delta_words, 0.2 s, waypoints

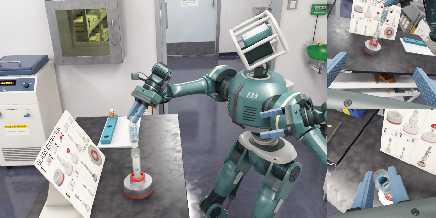R -132 553 1087, -54 70 -47, -65 0 76, 24. L 321 529 965, -91 33 27, 24 -12 96, 110. Base. Camera 887, -1 43 90, 100 3 0

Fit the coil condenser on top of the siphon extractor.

R right 1 down 5 near 2 tipaway 0 close 23 L down 1 B500500500
